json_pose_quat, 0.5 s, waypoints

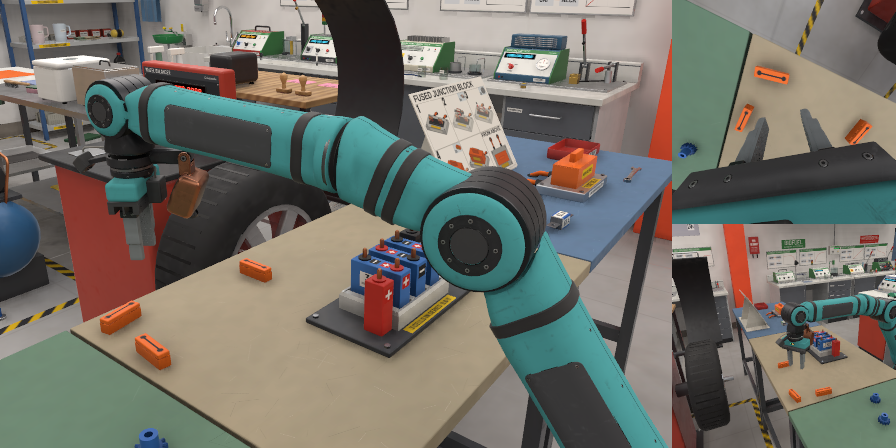R 848 378 139, 0 -1 -100, 79 -62 1, 46. Camera -43 648 528, 75 -55 -37, -59 -81 0
{"arm": {"position": [0.848, 0.378, 0.139], "rotation": [0.004, 0.900, 0.436, -0.002], "gripper": 0.046}}

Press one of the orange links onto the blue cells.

{"arm": {"position": [0.888, 0.463, 0.067], "rotation": [0.002, 0.871, 0.492, 0.002]}}
